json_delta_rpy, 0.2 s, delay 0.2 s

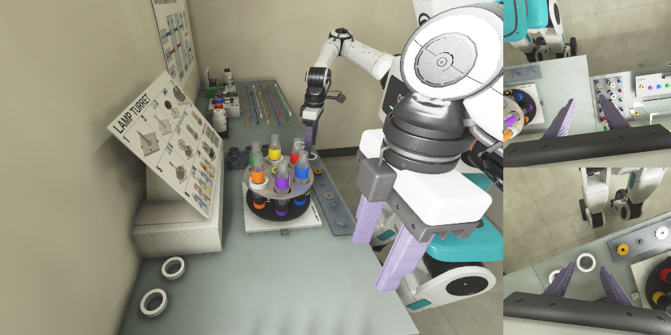R 310 -238 66, 0 0 -100, 36 93 0, 63. L 314 368 246, 0 0 -100, -16 99 0, 60. Base. Camera 452 576 547, 9 -81 -58, -100 -7 -5

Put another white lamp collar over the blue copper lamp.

{"right": {"position": {"x": -0.2, "y": 0.1, "z": -1.7}}}
